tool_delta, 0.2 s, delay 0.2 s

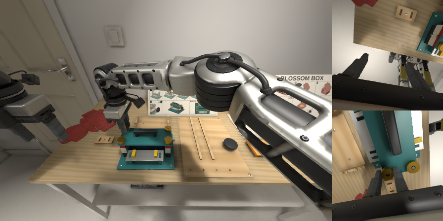R -162 322 313, 0 100 0, -5 0 -100, 27. L -336 244 201, 0 100 0, 100 0 1, 87. Base. Head 0 37. Camera 435, 0 61 80, 100 0 0

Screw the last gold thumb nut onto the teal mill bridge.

R500500500500500500515 L500500500 B500500500 E499500
